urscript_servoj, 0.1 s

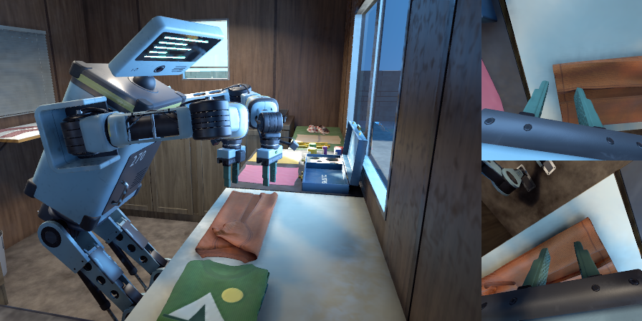R joints 128 3 -99 100 -83 82 -62, 397 55 873, -2 -5 -100, 37 93 -5, 40. L joints 130 26 -106 95 -82 76 45, 526 103 867, 1 -3 -100, -38 -92 2, 43. Torso joints 360. Base. Camera 605 -1037 1256, -15 95 -27, 99 16 -1
servoj([2.2377, 0.0522, -1.7341, 1.7536, -1.4424, 1.4367, -1.0876]) # right
rq_move(161) # right
servoj([2.2695, 0.4591, -1.8470, 1.6645, -1.4316, 1.3332, 0.7776]) # left
rq_move(155) # left
set_torso([0.360])
set_base([0.000, 0.000, 0.0000])

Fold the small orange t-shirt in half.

servoj([2.2144, -0.0196, -1.7364, 1.6764, -1.4597, 1.4381, -1.2064]) # right
servoj([2.2533, 0.4570, -1.8510, 1.6446, -1.4343, 1.3169, 0.8793]) # left
